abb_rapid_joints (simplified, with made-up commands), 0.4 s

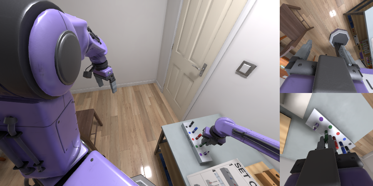R joints 104 37 52 93 -60 -71 -110, 527 -201 124, 1 0 -100, 3 100 0, 14. L joints 170 -14 -38 113 42 -81 -21, 381 411 423, 0 0 -100, 0 -100 0, 94. Torso joints 796. Base. Camera 121 43 758, 63 37 -68, 51 -86 0
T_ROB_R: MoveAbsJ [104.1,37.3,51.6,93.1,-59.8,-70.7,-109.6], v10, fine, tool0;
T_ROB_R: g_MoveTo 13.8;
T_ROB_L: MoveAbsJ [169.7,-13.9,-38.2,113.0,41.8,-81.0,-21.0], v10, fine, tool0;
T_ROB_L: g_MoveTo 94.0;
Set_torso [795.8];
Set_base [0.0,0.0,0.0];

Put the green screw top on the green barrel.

T_ROB_R: MoveAbsJ [108.9,33.2,43.8,92.7,-55.4,-64.5,-60.7], v80, fine, tool0;
T_ROB_R: g_MoveTo 0.4;
T_ROB_L: MoveAbsJ [169.4,-13.8,-38.2,112.9,41.8,-80.9,-21.0], v10, fine, tool0;
Set_base [0.2,0.0,0.0];
